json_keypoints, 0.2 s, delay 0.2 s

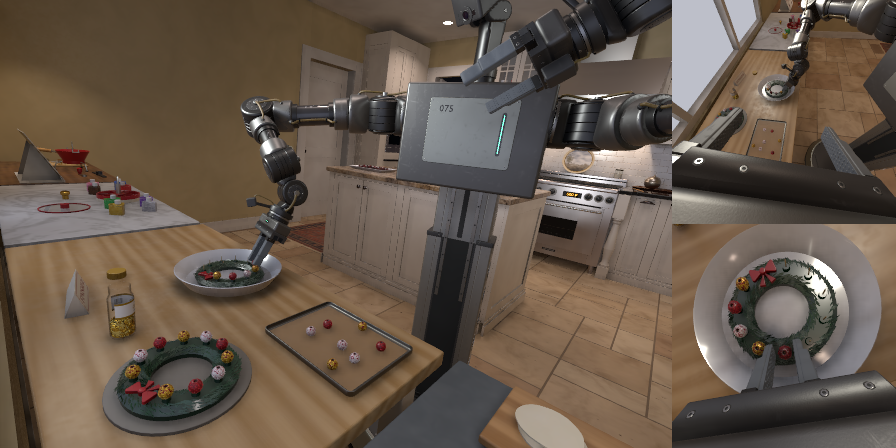R 418 -442 48, 43 -22 -88, -46 -89 0, 26. L 465 64 477, -7 -83 -56, -95 23 -22, 110. Camera 1078 147 389, -85 -46 -25, -49 87 9
{"right": {"points": [367.2, -415.9, 152.8, 429.0, -422.0, 47.6, 407.8, -462.6, 47.5]}, "left": {"points": [474.1, 163.0, 543.9, 403.8, 78.8, 462.7, 526.8, 48.4, 491.7]}}

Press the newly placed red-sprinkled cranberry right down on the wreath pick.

{"right": {"points": [362.2, -430.7, 173.9, 424.1, -436.8, 68.7, 402.9, -477.4, 68.6]}, "left": {"points": [474.0, 163.1, 543.9, 403.7, 79.0, 462.7, 526.7, 48.6, 491.8]}}
